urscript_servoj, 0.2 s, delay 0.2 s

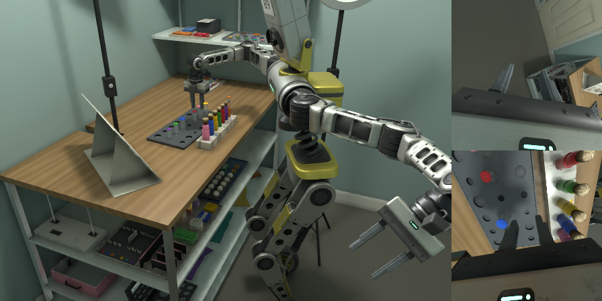R joints 92 78 -94 109 -90 88 -32, 389 -378 943, -1 0 -100, -89 45 0, 33. L joints 85 129 -74 50 129 -88 -37, 63 757 1089, 71 4 -70, 45 -80 41, 50. Torso joints 406. Base. Camera 360 1239 1606, -6 -87 -49, -100 7 0
servoj([1.6062, 1.3542, -1.6397, 1.8964, -1.5741, 1.5442, -0.5600]) # right
rq_move(178) # right
servoj([1.4781, 2.2470, -1.2927, 0.8696, 2.2474, -1.5293, -0.6483]) # left
rq_move(138) # left
set_torso([0.406])
set_base([0.000, 0.000, 0.0000])

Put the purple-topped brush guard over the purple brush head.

servoj([1.5639, 1.0243, -1.6564, 1.5991, -1.5808, 1.4810, -0.5270]) # right
servoj([1.4714, 2.2476, -1.2902, 0.8676, 2.2517, -1.5306, -0.6484]) # left
set_torso([0.405])
set_base([0.000, 0.000, -0.0002])
